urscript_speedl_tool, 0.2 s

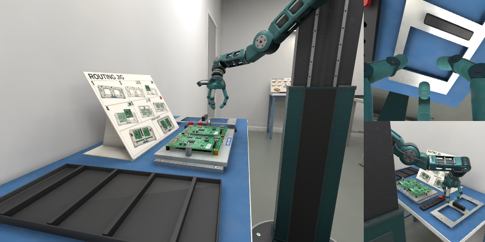R 182 133 1015, 0 100 0, 47 0 88, 45, tips 0 -36 152, 25 14 152, -25 14 152. Base. Camera 232, 0 21 98, 100 2 0

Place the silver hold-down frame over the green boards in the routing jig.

speedl(in_tool([0.032, 0.005, -0.005, 0.00, -0.02, 1.19]), a=5)
rq_move(189)
set_thumb([0.000, 0.011, 0.000])
set_index([0.010, 0.006, 0.005])
set_middle([-0.010, 0.006, 0.005])
set_base([0.000, 0.000, 0.00])
